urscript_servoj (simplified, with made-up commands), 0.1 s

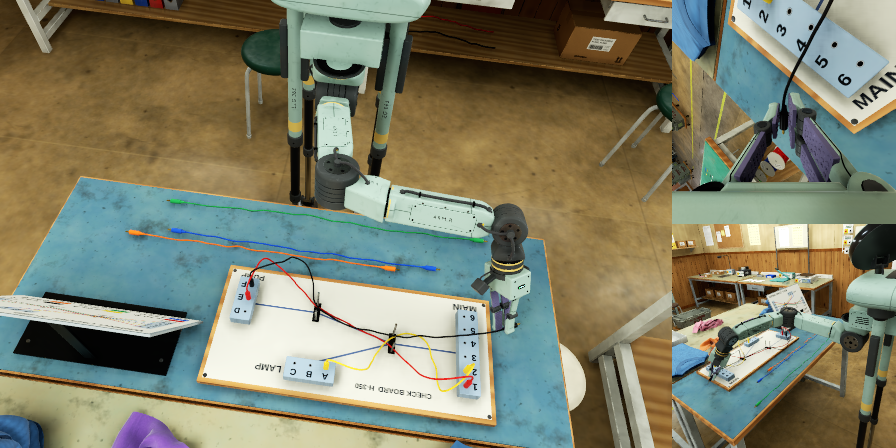R joints -1 100 -88 83 73 -76 -36, 759 457 882, 45 24 -86, -71 -48 -51, 11. Torso joints 592. Base. Camera 1247 90 1860, -58 -3 -82, -14 99 5
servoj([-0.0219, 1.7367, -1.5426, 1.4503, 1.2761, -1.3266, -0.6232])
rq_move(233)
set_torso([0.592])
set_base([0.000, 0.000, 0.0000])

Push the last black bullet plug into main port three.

servoj([-0.0354, 1.7639, -1.6143, 1.5314, 1.0837, -1.2229, -0.5931])
rq_move(255)
set_base([0.000, 0.000, -0.0001])
